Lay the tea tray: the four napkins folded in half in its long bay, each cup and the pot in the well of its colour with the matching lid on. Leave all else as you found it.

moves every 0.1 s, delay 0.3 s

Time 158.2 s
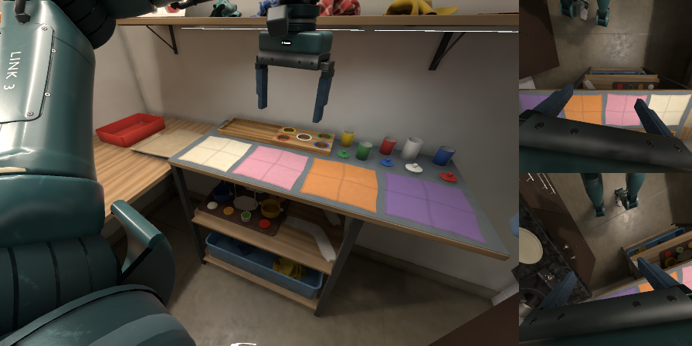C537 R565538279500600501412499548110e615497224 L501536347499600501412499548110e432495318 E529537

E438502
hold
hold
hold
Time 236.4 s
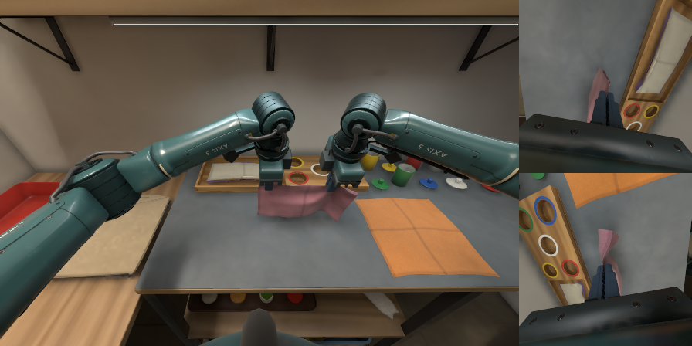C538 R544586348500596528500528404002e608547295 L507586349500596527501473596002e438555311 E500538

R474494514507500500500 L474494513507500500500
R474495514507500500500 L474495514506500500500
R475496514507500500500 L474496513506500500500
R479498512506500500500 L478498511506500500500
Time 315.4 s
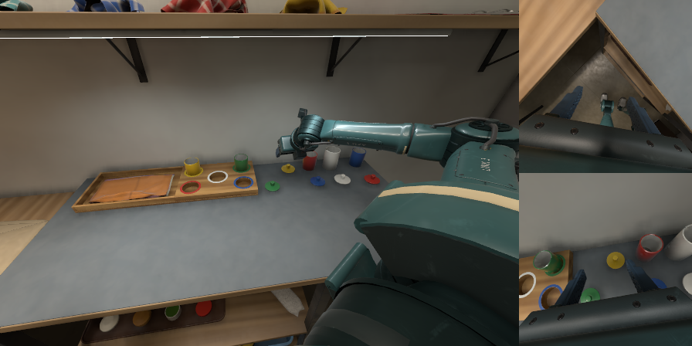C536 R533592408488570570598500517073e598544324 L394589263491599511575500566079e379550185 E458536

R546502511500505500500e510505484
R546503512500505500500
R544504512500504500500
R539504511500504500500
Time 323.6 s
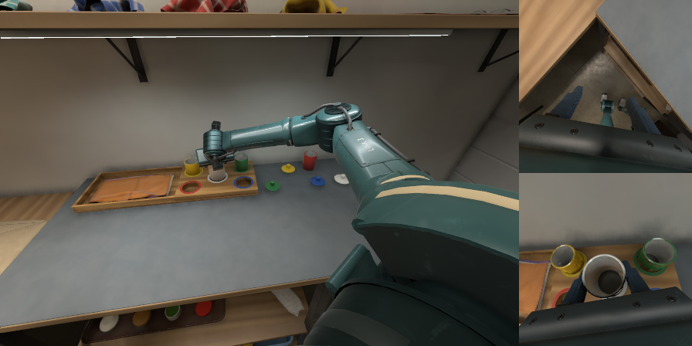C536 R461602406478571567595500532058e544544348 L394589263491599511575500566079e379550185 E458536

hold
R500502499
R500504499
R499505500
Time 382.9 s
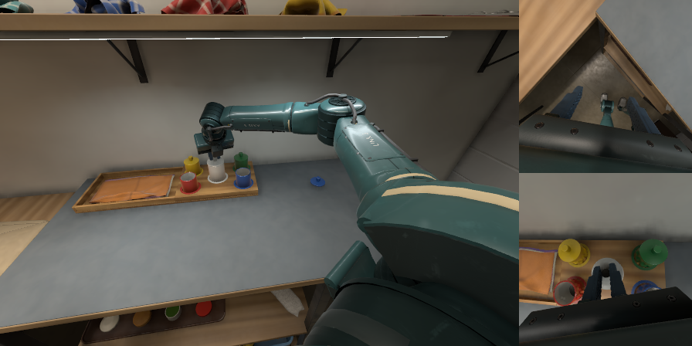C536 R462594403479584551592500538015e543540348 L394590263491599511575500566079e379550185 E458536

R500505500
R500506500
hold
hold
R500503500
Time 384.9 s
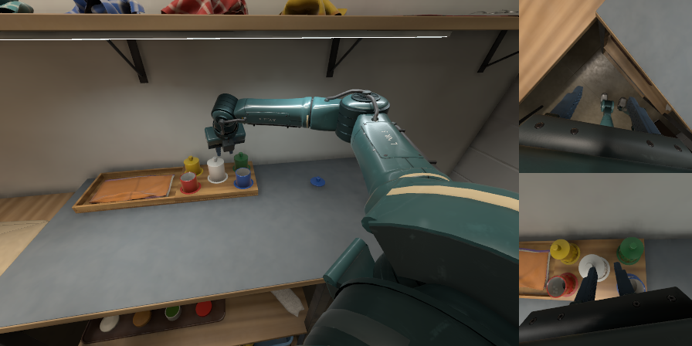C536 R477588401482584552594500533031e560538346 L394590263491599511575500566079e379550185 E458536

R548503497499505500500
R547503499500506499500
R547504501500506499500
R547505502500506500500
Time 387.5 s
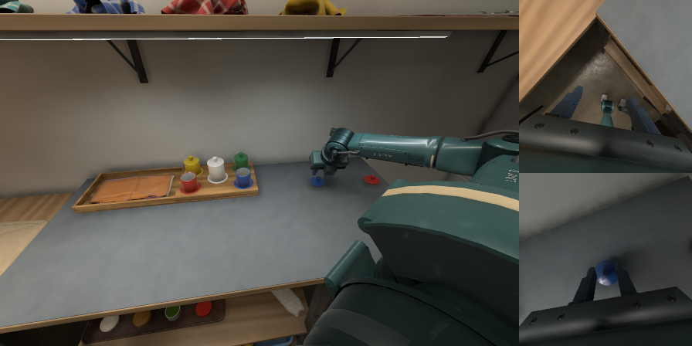C536 R557610403500584554600500501034e604545317 L394590263490599511575500566079e379550185 E458536

R499507501
R500505501
R500503500
hold
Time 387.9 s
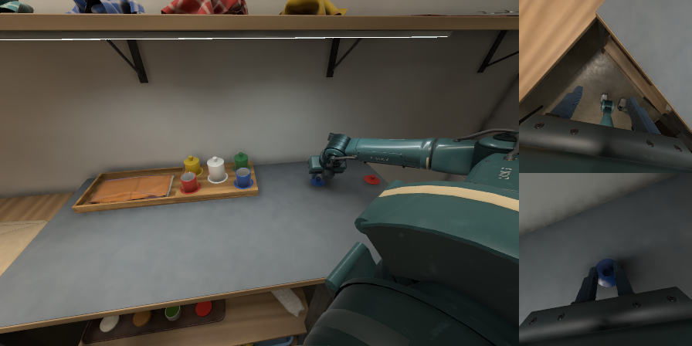C536 R557615403500584554600500500028e603545318 L394590263490599511575500566079e379550185 E458536

hold
hold
R500500500500500500494
hold
R500500500500500500494
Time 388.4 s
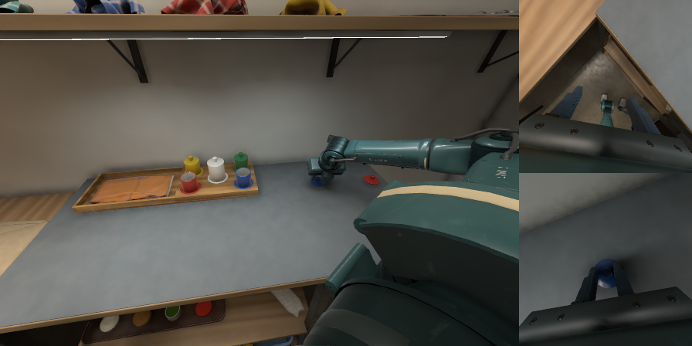C536 R556616403500584554600500501028e603545319 L394590263491599511575500566079e379550185 E458536

hold
R500500500500500500494
hold
R500500500500500500494
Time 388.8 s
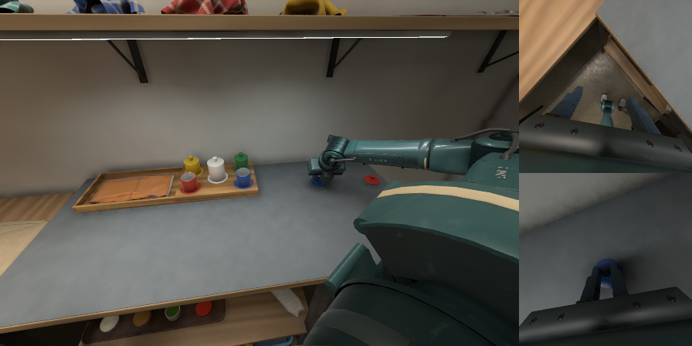C536 R556616403500584554600500501017e603545319 L394590263491599511575500566079e379550185 E458536

hold
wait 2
R500492500
R499483500
R497473500
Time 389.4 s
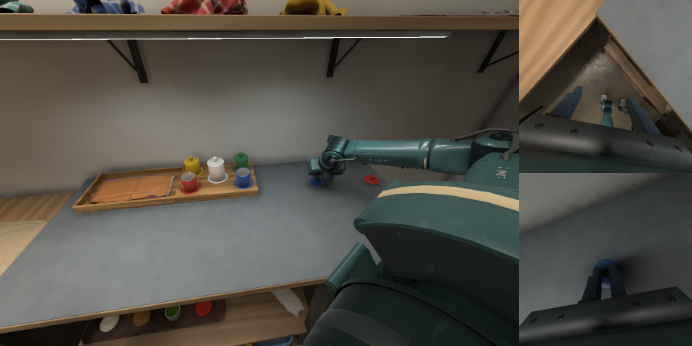C536 R557616403500584554600500501014e603545319 L394590263491599511575500566079e379550185 E458536

R493468499
R484470498500498500500
R474476498500497500500
R468482498500496500500
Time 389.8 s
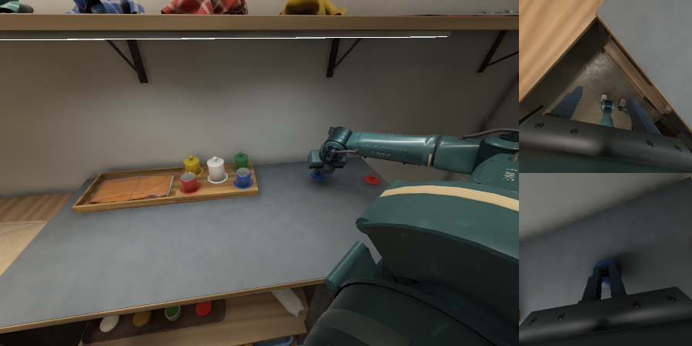C536 R555605403500584555600500501014e604545317 L394590263490599511575500566079e379550185 E458536

R465486497500495500500
R464489496500495500500
R464492496500495500500
R463493496500495500500
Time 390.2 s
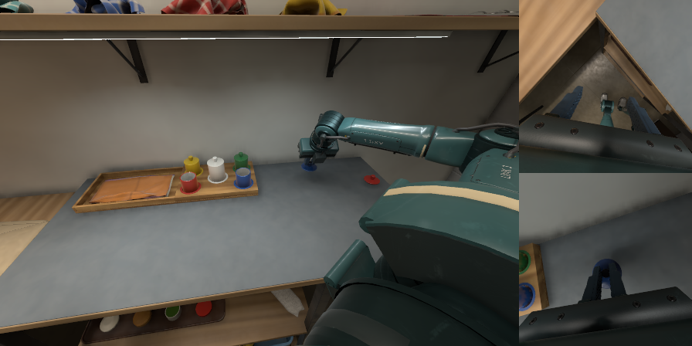C536 R542596402496584554600500507014e600544322 L394590263490599511575500566079e379550185 E458536

R463495497500495500500
R463497497500495500500
R464498496500495500500
R463498496500495500500e478494516 Le500500501
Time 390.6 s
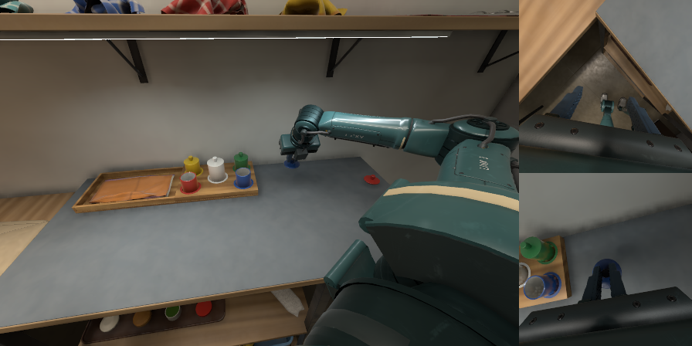C536 R525593400492584554599500515014e593543329 L394590263490599511575500566079e379550185 E458536

R464499496500496501500
R469499497500497501500
R476500498500497500500
R483499499
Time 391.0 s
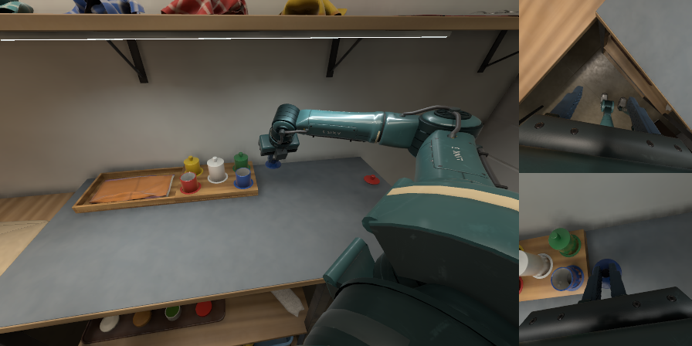C536 R509593398488584553598500521014e583541336 L394590263490599511575500566079e379550185 E458536

R488499498500499500500
R493500499
hold
hold
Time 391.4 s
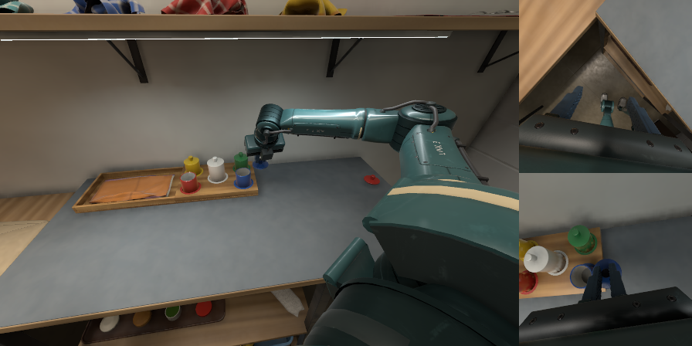C536 R501593397487584553597500524014e578541339 L394590263490599511575500566079e379550185 E458536

hold
R494500499
R487500498
R480500497
R477501496501499500500
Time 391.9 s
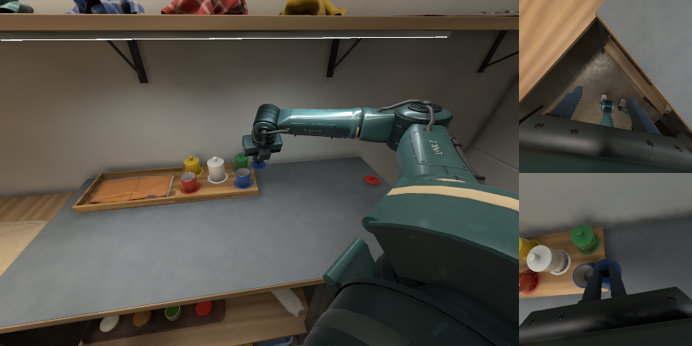C536 R500593397487584553597500524014e576540340 L394590263490599511575500566079e379550185 E458536

R478503497
R483504498
R489506498
R495506499e494499502
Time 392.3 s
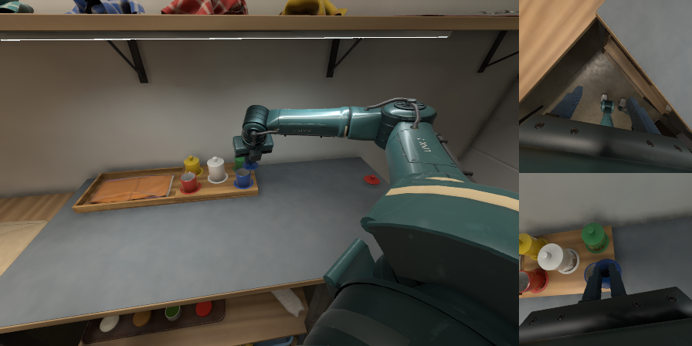C536 R491593396487584553597500525014e569540343 L394590263490599511575500566079e379550185 E458536

R498504500e499496500
Re500499500
hold
hold
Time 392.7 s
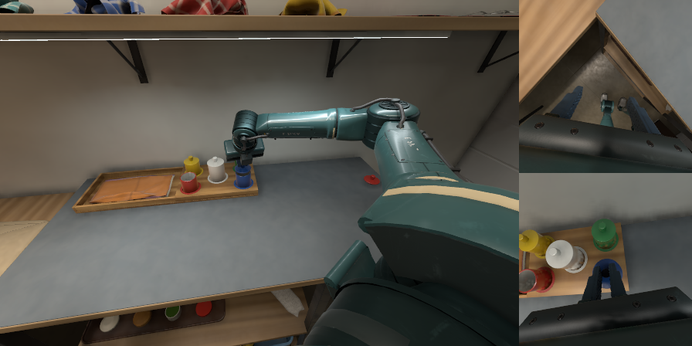C536 R487596395487584553597500525014e566540344 L394590263490599511575500566079e379551185 E458536

R501502500
R501504500
R500504500
R500504500
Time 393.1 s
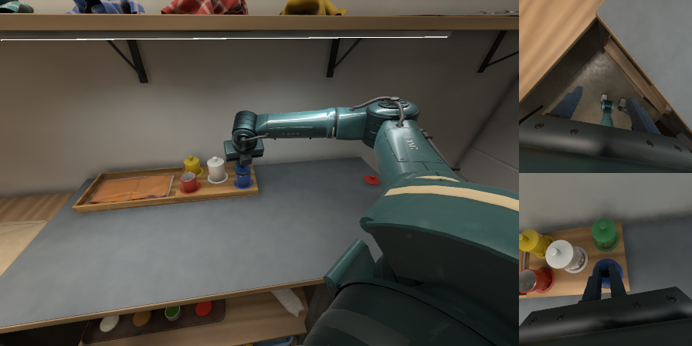C536 R487596395486584553597500525014e566540344 L394590263490599511575500566079e379550185 E458536

R500504500
R500504500
R500504500
R500504500
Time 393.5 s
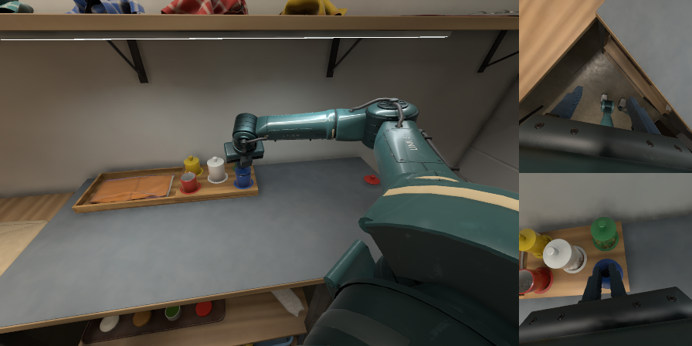C536 R487597395486584553597500525014e566541344 L394590263491599511575500566079e379550185 E458536

hold
hold
R500501500
R500501500500500500514
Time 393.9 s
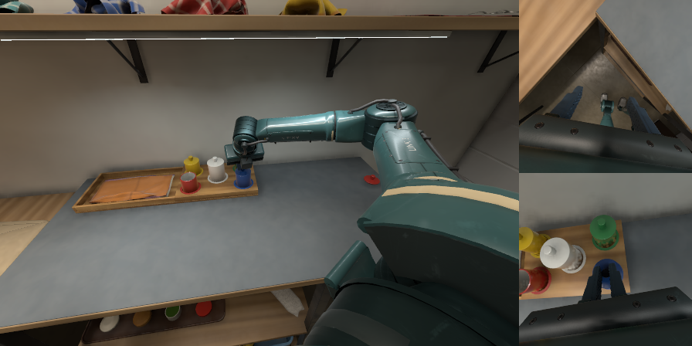C536 R487599396486584553597500525014e566541345 L394590263490599511575500566079e379550185 E458536

hold
R500500500
hold
hold
hold
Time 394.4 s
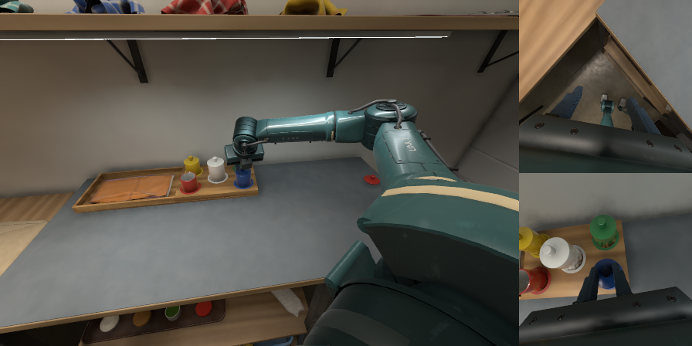C536 R487599395486584553597500525028e566541344 L394590263491599511575500566079e379550185 E458536

R500489500
R503480500
R519483501499502500500
R536491503499504500503
R545497504500505500500
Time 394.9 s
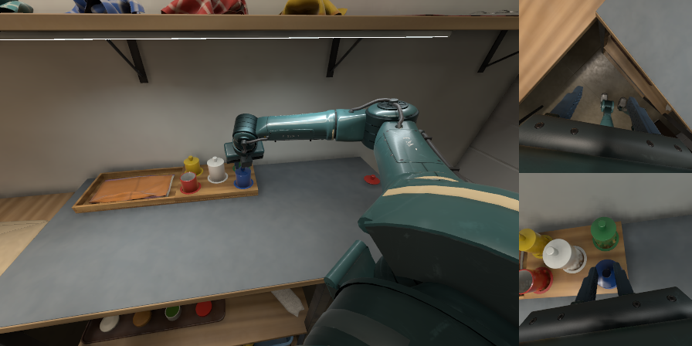C536 R487595395486583553597500525028e567540344 L394590263491599511575500566079e379550185 E458536

R547500504500506500500
R548501504500506500500
R549501504500506500500
R549501504500506500500
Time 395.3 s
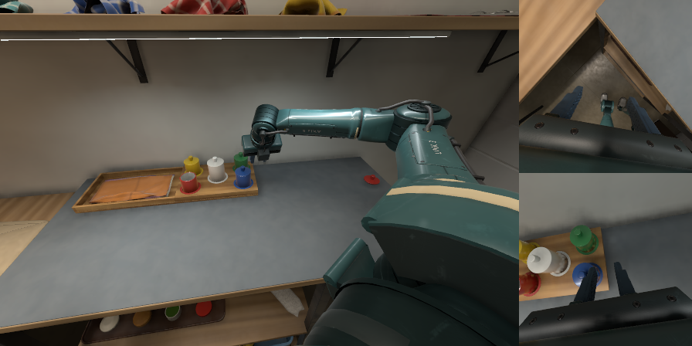C536 R505592397490584554598500518031e580541338 L394590263491599511575500566079e379550185 E458536

R549501504500506500503
R548501504500506500500
R549501504499506500500
R550501504499507500500
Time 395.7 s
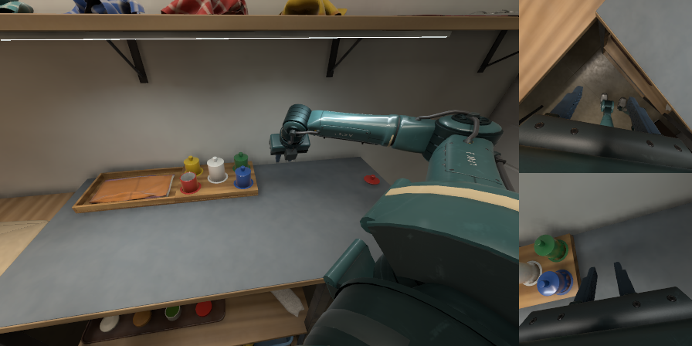C536 R525593399494584555599500510031e591543331 L394590263491599511575500566079e379550185 E458536

R548502504500507500500e517506478
R549503504500507499500e516506478
R549503504500508499500e514506480
R549503504500508500500
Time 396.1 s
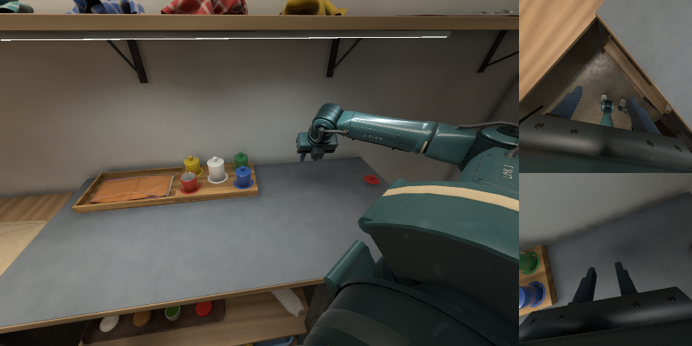C536 R549593401500584554600501499034e603544318 L394590263491599511575500566079e379550185 E458536

R549505503500508500500
R548505503500508500500
R549506504500508500500
R548507504500508500500e505503490
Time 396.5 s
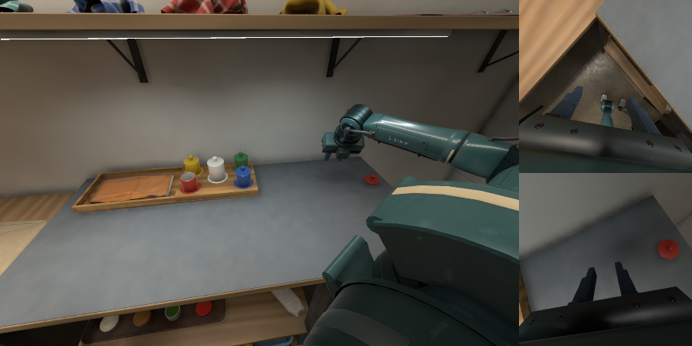C536 R571595403507584554599500487034e609547309 L394590263491599511575500566079e379550185 E458536

R547509504500507499500e504506491
R547512504500506500500
R545515504500506500500
R533518503
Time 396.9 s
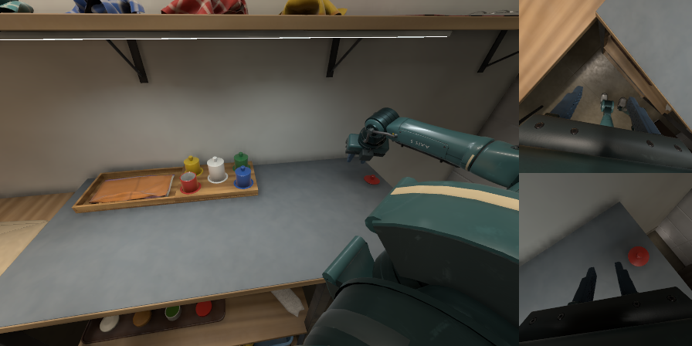C536 R593598404513584553597500476034e611548304 L394590263491599511575500566079e379550185 E458536

R521519502500502499500
R511518501
R505514501500500500500
R502508500
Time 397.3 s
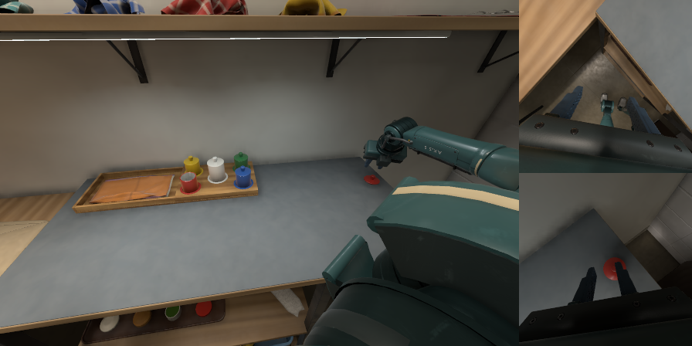C536 R607605406516584552595500470034e612548303 L394590263491599511575500566079e379550185 E458536

hold
hold
hold
R500502500
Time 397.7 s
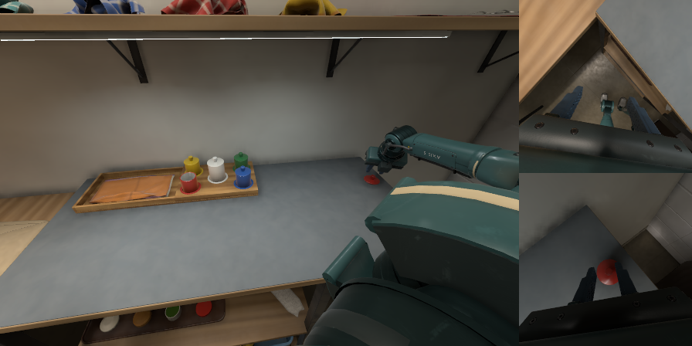C536 R609610406516584552595500470034e611548304 L394590263491599511575500566079e379550185 E458536

R500505501500500500496
R501508501
R502510501501500500494
R502509500
R501507500
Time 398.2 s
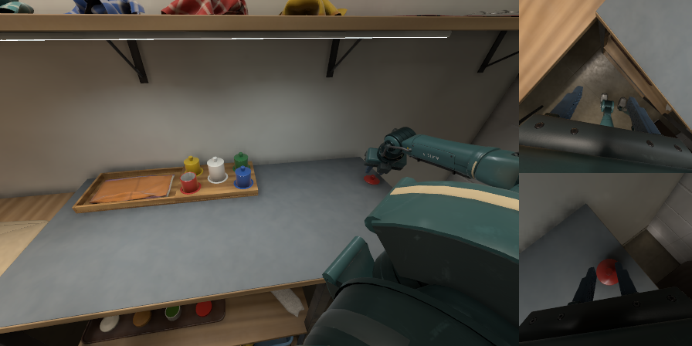C536 R609612406516584552595500470030e611548305 L394590263491599511575500566079e379550185 E458536

R500506500
R500504500
hold
hold
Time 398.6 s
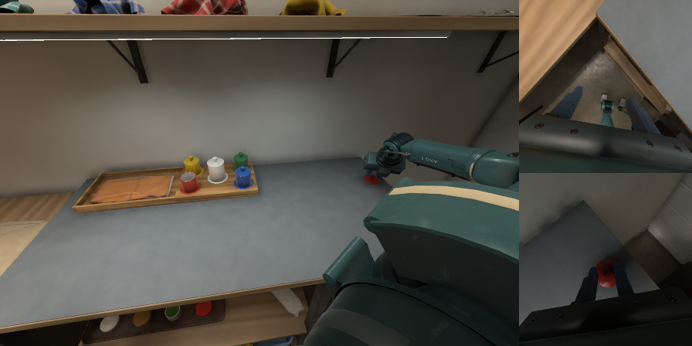C536 R610616406516584552595500470028e611548306 L394590263491599511575500566079e379550185 E458536

R500500500500500500494
hold
R500500500500500500494
hold
R500500500500500500494
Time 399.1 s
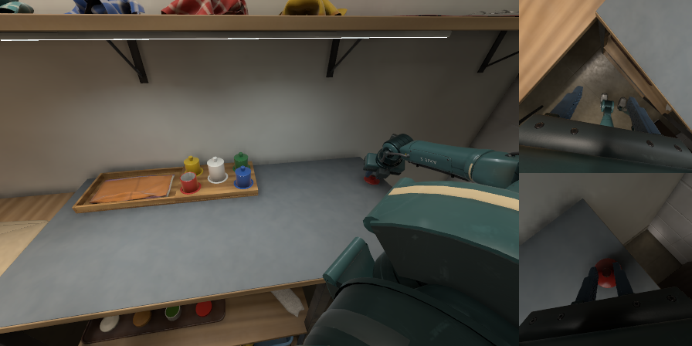C536 R610616406516584552595500470022e611548306 L394590263491599511575500566079e379550185 E458536

hold
R500500500500500500494
hold
hold
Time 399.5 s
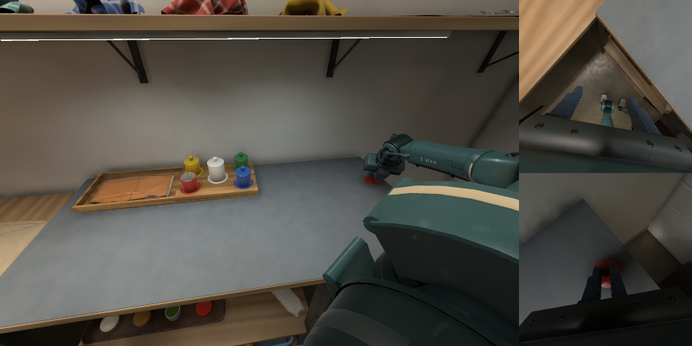C536 R610616406516584552595500470015e611548306 L394590263491599511575500566079e379550185 E458536

hold
R499490500e501503498
R498479500e503504493
R492468499500499500500
R484464497
R472469495500497500500
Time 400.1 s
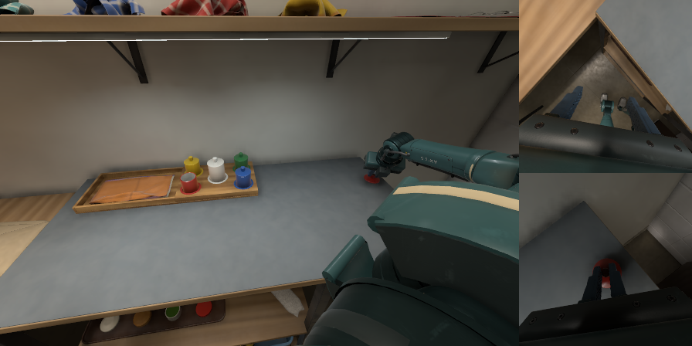C536 R610613406516584552595500470014e611549305 L394590263490599511575500566079e379551185 E458536

R462479493500494500500
R456486492500493500500e500500500
R454489491500493500500e498502504
R453491491500493500500e497501506
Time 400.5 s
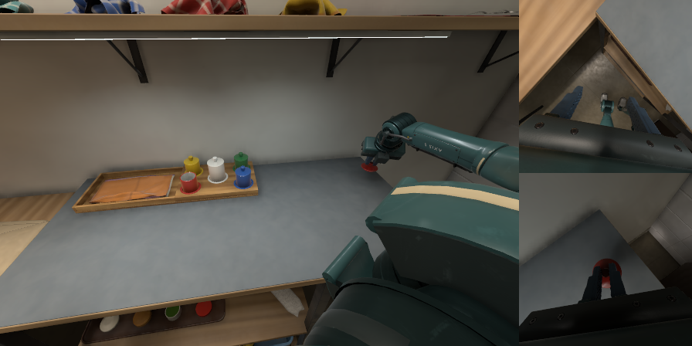C536 R598598404514584553597500475014e612548302 L394590263490599511575500566079e379550185 E458536

R453493491500493500500
R453494491499493501500
R453495491499493500500
R453495491500492500500
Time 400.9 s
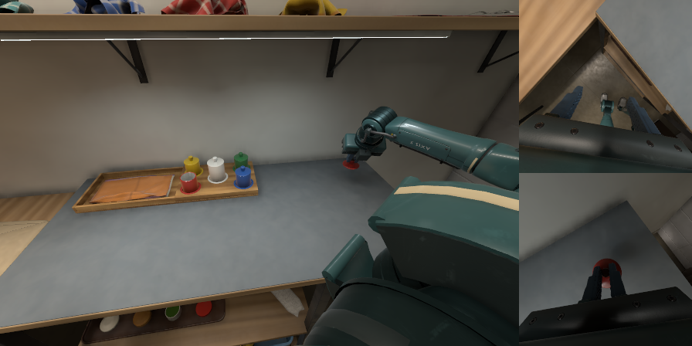C536 R577594400508583555599500485014e611548305 L394590263490599511575500566079e379550185 E458536

R453495491500492500500
R454496491500493500500
R453497491500493501500
R453496492500492501500
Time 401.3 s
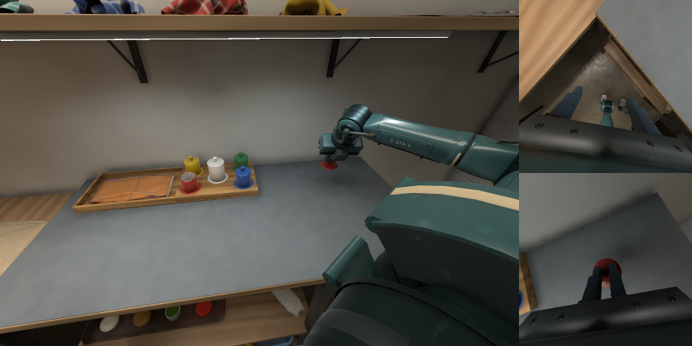C536 R556592396502584555600500497014e608546311 L394590263490599511575500566079e379550185 E458536

R453496492500492500500
R453497492500493500500
R453497492500493500500
R453497492500492500500
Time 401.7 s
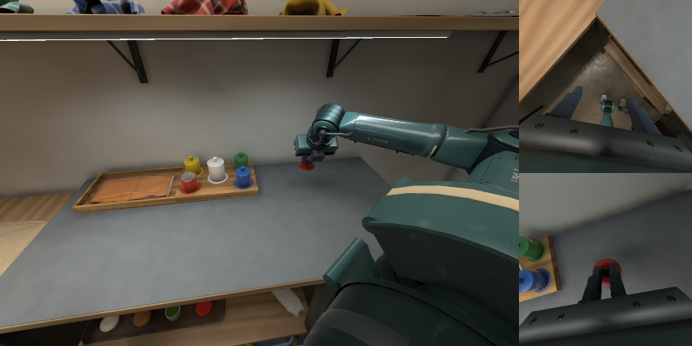C536 R538590392496584555600500507014e603545318 L394590263490599511575500566079e379550185 E458536

R452497492500492500500
R453497492500493501500e472493522 Le500500501
R453497492500493500500
R453497492500492500500
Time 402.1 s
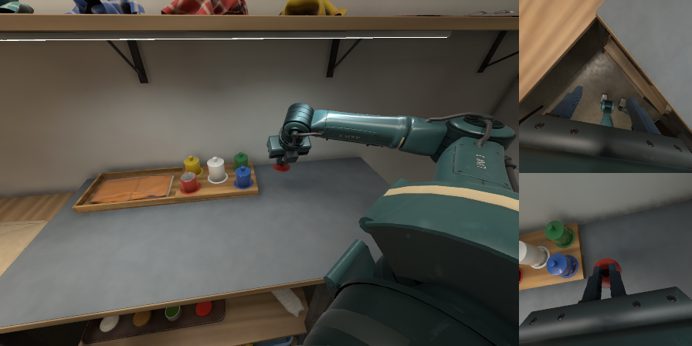C536 R514589388490584554598500519014e590542331 L394590263490599511575500566079e379550185 E458536

R453499492500492500500
R453499493500493501500
R453500493500493501500e462495515
R452502493500492500500e461495513
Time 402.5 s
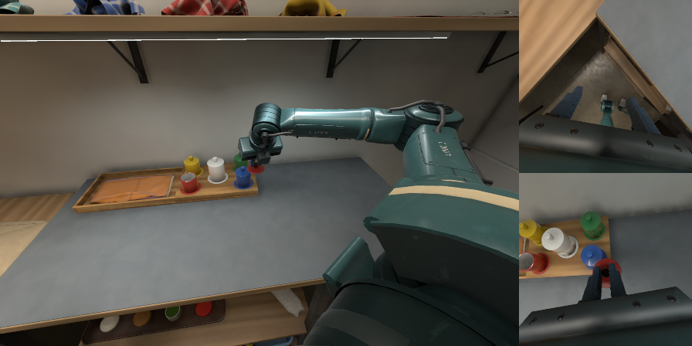C536 R493588384484584552595500531014e576540340 L394590263490599511575500566079e379551185 E458536

R452503494500492500500e460497511
R453504495500493500500e462497508
R455505496500493501500
R461505496500494501500
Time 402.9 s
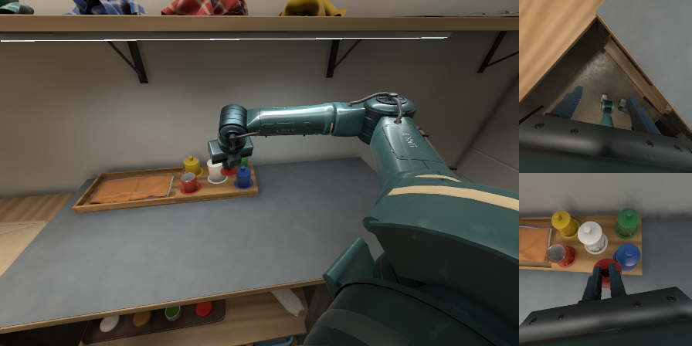C536 R472589381478584549591500541014e559538346 L394590262490599511575500566079e379551185 E458536

R469504497500496500500
R478504498501497500500
R485503499501497501500
R493501500
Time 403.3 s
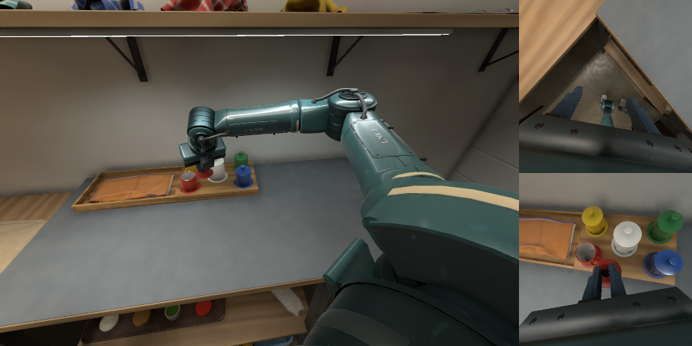C536 R455590380474584547587500549014e544537348 L394589263490599511575500566079e379550185 E458536

hold
hold
R496500503
R490500508
